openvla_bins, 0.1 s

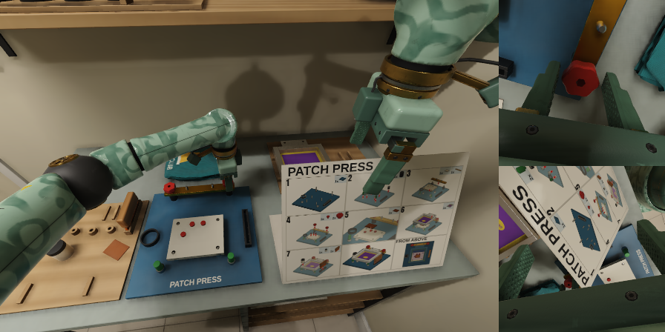R 192 -11 332, 0 71 71, -19 70 -69, 110. L -68 48 626, -1 70 71, -24 -69 68, 45. Base. Camera 551, 0 -71 -71

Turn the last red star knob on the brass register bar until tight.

128 128 128 128 128 128 255 128 128 128 128 100 100 105 128 128 128
